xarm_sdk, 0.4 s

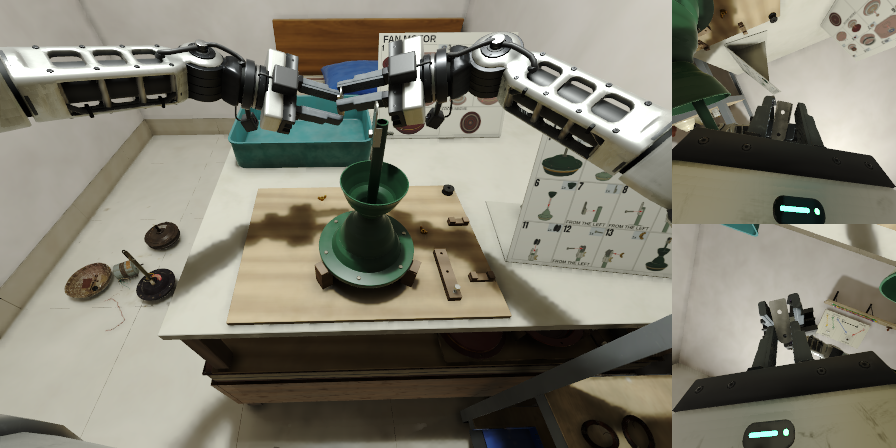R 564 62 313, 8 95 -29, -83 -9 -55, 20. L 580 81 285, 33 -88 -34, 83 9 55, 32. Base. Head 8 49. Camera 117 11 513, 65 10 -75, 15 -99 0
right.set_servo_cartesian([564.1, 61.6, 313.0, -117.7, 51.9, -27.4])
right.set_gripper_position(155)
left.set_servo_cartesian([579.6, 80.7, 284.9, 121.4, 49.6, 45.3])
left.set_gripper_position(250)
base.move(0.0, 0.0, 0.0)
head.move(8.4, 48.8)

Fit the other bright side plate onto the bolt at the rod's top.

right.set_servo_cartesian([564.0, 61.7, 313.0, -117.6, 51.9, -27.4])
right.set_gripper_position(0)
left.set_servo_cartesian([573.4, 97.0, 290.9, 121.4, 49.6, 45.2])
head.move(8.2, 48.7)
